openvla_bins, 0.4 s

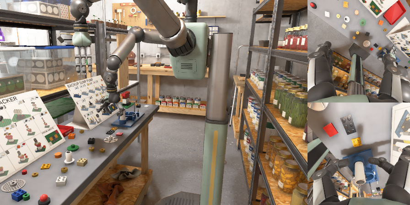R -232 73 1355, 3 92 39, -86 -18 48, 43, tips 0 -31 129, 23 103 129, 0 29 130, -23 101 131. L -304 -155 1000, -1 97 26, -30 -25 92, 126, tips 0 76 145, 23 -74 147, 0 -74 147, -23 -74 147. Base. Camera 502, 1 -97 -25

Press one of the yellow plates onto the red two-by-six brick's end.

128 160 132 130 101 120 86 128 128 128 128 128 128 128 128 128 128 128 128 128 128 128 128 128 128 255 128 128 128 128 128 128 128 128 128 128 128 128 128 128 128
